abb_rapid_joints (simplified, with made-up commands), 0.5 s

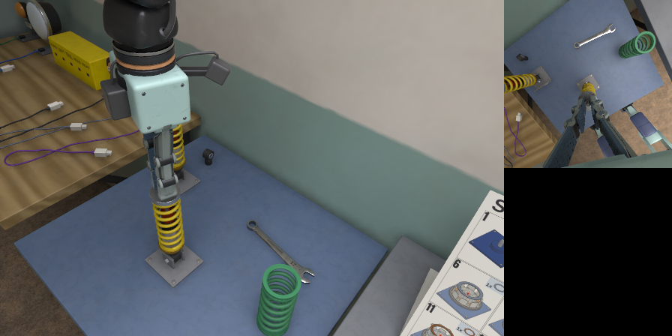R joints 13 20 10 115 -4 46 22, 456 -30 204, 0 0 -100, -39 -92 0, 13. Torso joints 250. Base. Camera 214 -333 569, 63 40 -66, 58 -81 6
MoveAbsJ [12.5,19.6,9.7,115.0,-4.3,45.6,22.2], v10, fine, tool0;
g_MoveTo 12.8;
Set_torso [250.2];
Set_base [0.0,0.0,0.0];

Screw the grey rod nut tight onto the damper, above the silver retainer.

MoveAbsJ [1.6,19.4,-3.1,115.0,1.8,45.5,78.5], v150, fine, tool0;
g_MoveTo 8.2;
Set_base [-0.2,0.0,0.0];
